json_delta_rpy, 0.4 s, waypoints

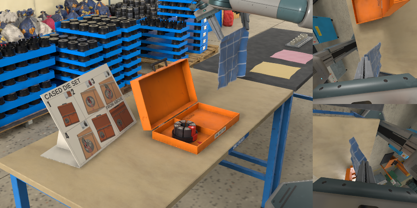R 582 -122 1126, -40 51 -76, -88 1 47, 3. L 587 160 1131, -47 -17 -87, 88 -2 -47, 2. Base. Camera -256 1838 1589, 54 -74 -40, -81 -59 0

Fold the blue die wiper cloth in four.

{"right": {"position": {"x": 0.5, "y": -0.7, "z": -0.4}, "rotation": {"roll": -0.1, "pitch": -0.1, "yaw": 0.0}, "grip": 0.03}, "left": {"position": {"x": 0.2, "y": 1.0, "z": -1.1}, "rotation": {"roll": 0.3, "pitch": 0.0, "yaw": -0.2}, "grip": 0.00}, "base": {"forward": -0.1, "left": -0.1, "turn_left": 0.0}}
